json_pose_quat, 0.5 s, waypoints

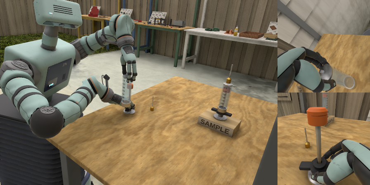R 510 -2 31, 18 67 -72, 97 -26 0, 19, tips 13 18 104, 13 61 105, 5 38 52. L 540 -126 216, 0 0 -100, -70 71 0, 28, tips 13 -18 104, 21 -59 105, 6 -59 105. Base. Camera 769 -837 480, -23 89 -39, 96 27 5
{"right": {"position": [0.510, -0.002, 0.031], "rotation": [0.230, -0.734, -0.565, -0.298], "gripper": 0.019, "thumb": [0.013, 0.018, 0.104], "index": [0.013, 0.061, 0.105], "middle": [0.005, 0.038, 0.052]}, "left": {"position": [0.540, -0.126, 0.216], "rotation": [0.001, 0.381, -0.925, 0.002], "gripper": 0.028, "thumb": [0.013, -0.018, 0.104], "index": [0.021, -0.059, 0.105], "middle": [0.006, -0.059, 0.105]}, "base": [0.000, 0.000, 0.000]}

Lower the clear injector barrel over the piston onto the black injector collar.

{"right": {"position": [0.510, -0.002, 0.028], "rotation": [0.230, -0.735, -0.565, -0.297], "gripper": 0.003, "thumb": [0.014, 0.049, 0.093], "index": [0.018, 0.028, 0.092]}, "left": {"position": [0.523, -0.044, 0.278], "rotation": [0.002, 0.683, -0.730, -0.001], "gripper": 0.014, "thumb": [0.015, -0.039, 0.098], "index": [0.019, -0.050, 0.103], "middle": [0.005, -0.051, 0.103]}}
